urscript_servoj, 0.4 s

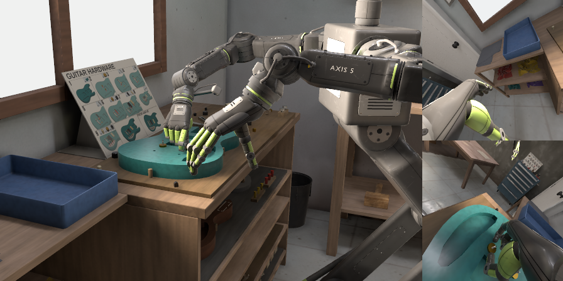R joints 86 34 -103 84 114 -44 -43, 510 -67 53, -1 0 -100, 17 99 0, 14, tips 17 26 107, 17 66 108, 7 45 63, -10 42 56, -22 41 51. L joints 68 93 -62 120 72 -64 38, 419 421 185, 0 0 -100, -99 -11 0, 96, tips 15 12 123, 21 -106 124, 4 -106 125, -13 -107 122, -28 -104 102. Torso joints 373. Base. Camera 468 1281 496, -3 -96 -29, -100 3 1
servoj([1.5013, 0.5908, -1.7961, 1.4662, 1.9830, -0.7739, -0.7458]) # right
rq_move(217) # right
set_thumb([0.017, 0.026, 0.107]) # right
set_index([0.017, 0.066, 0.108]) # right
set_middle([0.007, 0.045, 0.063]) # right
set_ring([-0.010, 0.042, 0.056]) # right
set_little([-0.022, 0.041, 0.051]) # right
servoj([1.1791, 1.6298, -1.0862, 2.0922, 1.2553, -1.1110, 0.6621]) # left
rq_move(0) # left
set_thumb([0.015, 0.012, 0.123]) # left
set_index([0.021, -0.106, 0.124]) # left
set_middle([0.004, -0.106, 0.125]) # left
set_ring([-0.013, -0.107, 0.122]) # left
set_little([-0.028, -0.104, 0.102]) # left
set_torso([0.373])
set_base([0.000, 0.000, 0.0000])

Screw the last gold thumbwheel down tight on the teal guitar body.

servoj([1.3803, 0.3197, -1.5620, 0.9668, 2.1000, -1.4610, -1.6586]) # right
rq_move(219) # right
set_thumb([0.016, 0.026, 0.106]) # right
set_index([0.017, 0.067, 0.108]) # right
set_middle([0.007, 0.044, 0.070]) # right
set_ring([-0.010, 0.042, 0.059]) # right
set_little([-0.021, 0.038, 0.054]) # right
servoj([1.1787, 1.6308, -1.0868, 2.0927, 1.2555, -1.1101, 0.6621]) # left
set_torso([0.372])
